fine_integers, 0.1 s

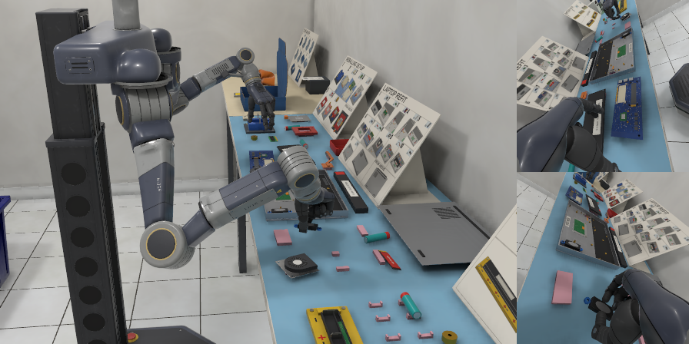R 439 -237 57, 5 7 -100, 47 88 9, 7, tips 17 31 106, 18 62 108, 7 44 67, -10 41 60, -21 40 54. L 394 472 114, 0 0 -100, -50 87 0, 96, tips 15 9 124, 23 -103 125, 7 -103 125, -10 -41 66, -22 -39 59. Base. Camera 219 -1321 620, 9 93 -36, 100 -10 0
43950,-23719,5741,7586,30153,1267,711,1739,3089,10650,1777,6184,10830,659,4415,6656,-977,4100,5976,-2139,4038,5424,39365,47220,11428,8123,-30293,7,9600,1490,909,12398,2338,-10286,12523,663,-10283,12547,-970,-4056,6646,-2169,-3884,5928,0,0,0

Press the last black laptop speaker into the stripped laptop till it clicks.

43504,-18498,5736,6735,30388,1336,276,1737,3301,10498,1785,5895,10659,661,4417,6646,-991,4079,5966,-2103,4036,5416,39361,47221,11410,8122,-30291,22,9600,1498,876,12381,2334,-10305,12517,659,-10302,12546,-972,-4018,6601,-2152,-3883,5931,-2,2,2
